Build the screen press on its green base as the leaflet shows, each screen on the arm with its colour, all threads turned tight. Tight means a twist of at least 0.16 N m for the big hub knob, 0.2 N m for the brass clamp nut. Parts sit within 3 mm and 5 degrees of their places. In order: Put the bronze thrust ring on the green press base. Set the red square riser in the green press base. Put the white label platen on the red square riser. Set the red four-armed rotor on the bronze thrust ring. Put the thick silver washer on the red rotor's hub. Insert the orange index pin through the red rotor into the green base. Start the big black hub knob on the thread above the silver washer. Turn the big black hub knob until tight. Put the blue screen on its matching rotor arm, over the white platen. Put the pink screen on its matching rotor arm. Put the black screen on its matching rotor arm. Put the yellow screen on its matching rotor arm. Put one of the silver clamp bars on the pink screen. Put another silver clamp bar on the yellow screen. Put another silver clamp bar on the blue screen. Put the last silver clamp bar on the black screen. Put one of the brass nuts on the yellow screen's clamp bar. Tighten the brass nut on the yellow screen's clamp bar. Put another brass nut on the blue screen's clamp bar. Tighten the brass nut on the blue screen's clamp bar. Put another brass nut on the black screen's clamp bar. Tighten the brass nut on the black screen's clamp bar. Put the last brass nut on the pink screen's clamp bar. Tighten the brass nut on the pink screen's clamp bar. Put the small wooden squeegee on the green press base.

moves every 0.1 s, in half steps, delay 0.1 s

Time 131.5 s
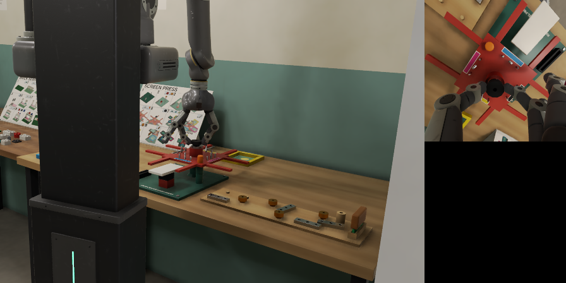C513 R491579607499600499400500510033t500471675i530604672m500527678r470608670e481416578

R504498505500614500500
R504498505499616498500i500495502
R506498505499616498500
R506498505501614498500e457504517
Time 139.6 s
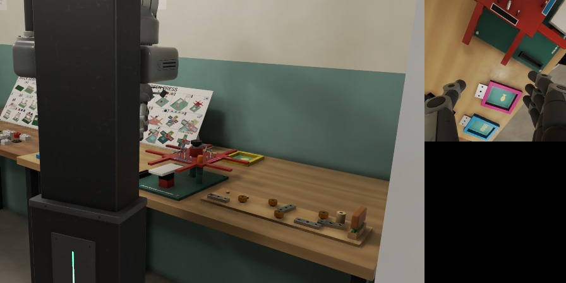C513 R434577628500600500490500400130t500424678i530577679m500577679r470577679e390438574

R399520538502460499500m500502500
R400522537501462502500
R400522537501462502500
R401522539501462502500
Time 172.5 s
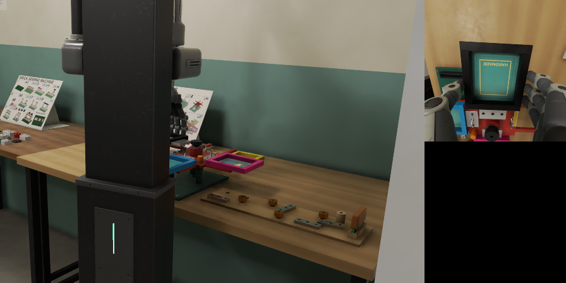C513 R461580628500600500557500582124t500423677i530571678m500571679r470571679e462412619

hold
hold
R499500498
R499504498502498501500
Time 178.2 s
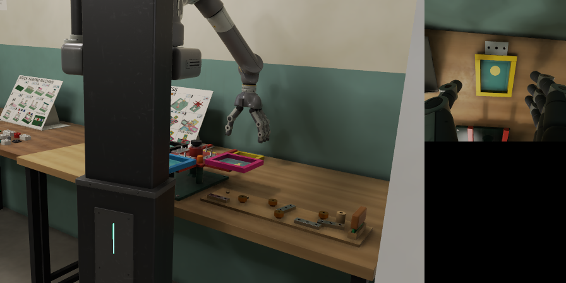C513 R541586677500600500584500446142t500416676i530581678m500581678r470581678e482448636

R502582499
R502582499
R501566498
R500546500
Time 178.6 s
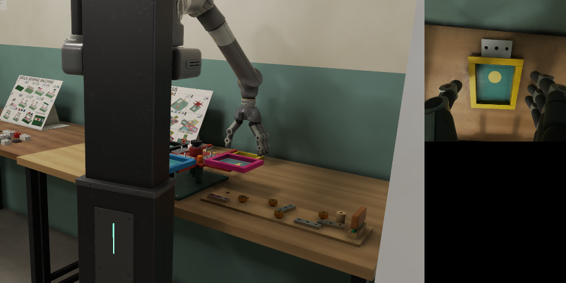C513 R541602677500600499584500446142t500416676i530581678m500581678r470581678e486461638

R500522500
hold
R500498500
Rt500506500i500496500m500496500r500496500
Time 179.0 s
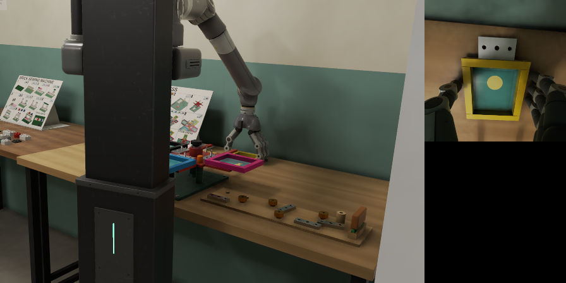C513 R541609677500600500584500446142t500416676i530581678m500581678r470581678e487466638

Ri500489500m500489500r500489500
Rt500510500
Rt500504501i500500501m500500501r500500501
Rt500511502i500499501m500499501r500499501
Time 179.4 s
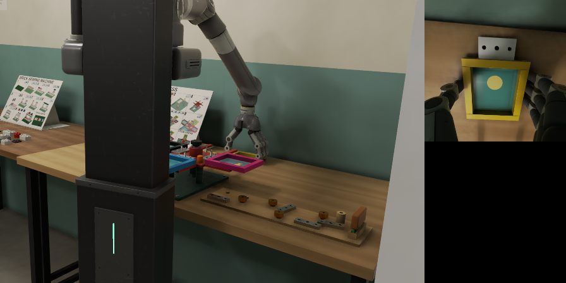C513 R541609677500600500584500446127t500422676i530573678m500573678r470572678e487466638

Rt500519503i500493502m500494502r500494502
Rt500520502i500491501m500491501r500491501
R502496499t500520501i500489501m500489501r500489501
R500492500i500488501
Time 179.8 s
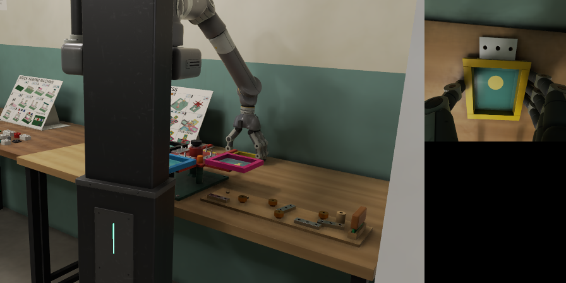C513 R541608677500600500584500446125t500426677i530574679m500574679r470574679e487466638

R500484500m500489501r500489501
R500480500
R500476500
R500476500
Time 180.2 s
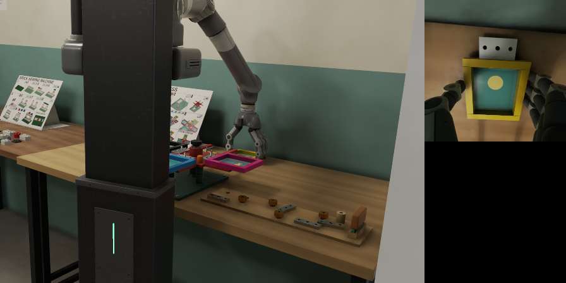C513 R541606677500600500584500446124t500426676i530573679m500573679r470573679e487463638

R500484500
hold
hold
hold
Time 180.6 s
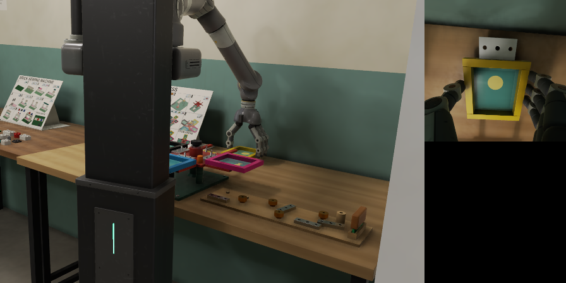C513 R541603677500600500584500446124t500426676i530573679m500573679r470573679e486461638

R500474500501476502500
R499450498501452502500
R499440496500436500500
R493444492500426500500
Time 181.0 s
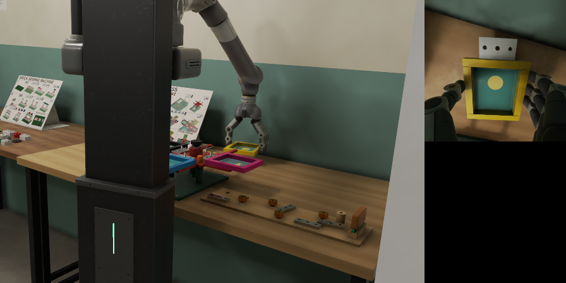C513 R541596676500600500595500469124t500426676i530573679m500573679r470573679e487455637

R488448487500422500500
R483452476498422501500
R476460467498422501500
R471468465499422502500
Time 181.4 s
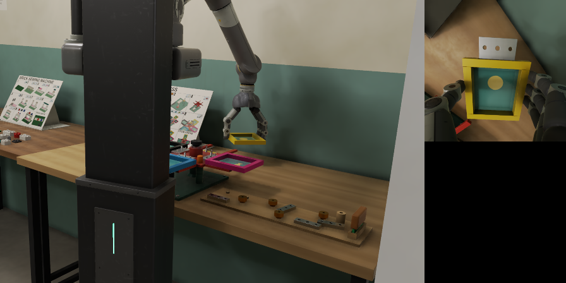C513 R538585672500600500596500529124t500426676i530573679m500573679r470573679e491441631

R468476461499422502500
R469482457498424501500
R466486456498424501500
R465486458498424501500
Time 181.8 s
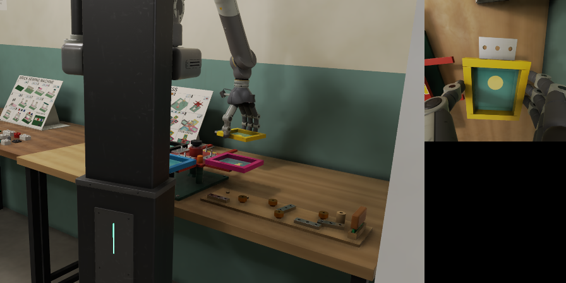C513 R531580663500600500562500578124t500426676i530573679m500573679r470573679e494429625

R467488458498422501500
R467488458499422502500
R466488456499424502500
R466488456500424500500
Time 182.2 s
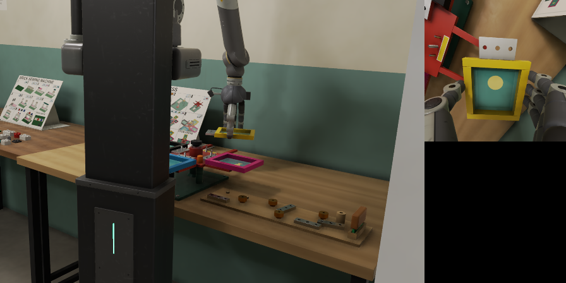C513 R523578654500600499506501600124t500426676i530573679m500573679r470573679e498421618

R466488456500424500500
R466490456498422501500
R466494456498422501500
R467500459498426501500
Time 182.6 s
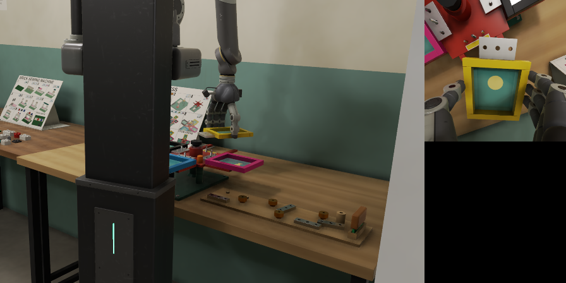C513 R516576644500600499447501585124t500426676i530573679m500573679r470573679e501415612

R475516470500440500500
R484528482500456500500
R493520492498478501500
hold
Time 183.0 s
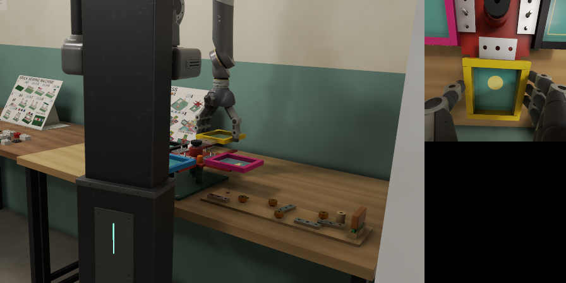C513 R511580638501600499417501556124t500426676i530573679m500573679r470573679e502415611

hold
hold
R500500500
R501504498
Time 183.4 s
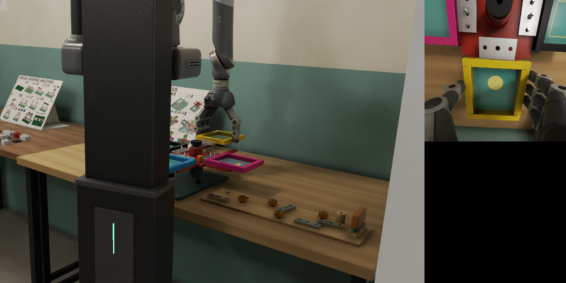C513 R511580638501600499417501556124t500426676i530573679m500573679r470573679e502416611

R503506495502500501500
R501508496
R501510496
R500510500
